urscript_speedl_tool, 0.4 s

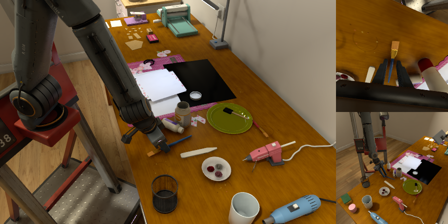R -15 777 668, 31 92 26, -50 -8 87, 29. Camera 1555, 0 67 74, 100 0 0

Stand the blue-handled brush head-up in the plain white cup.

speedl(in_tool([0.000, 0.000, 0.000, 0.00, 0.00, 0.00]), a=5)
rq_move(254)
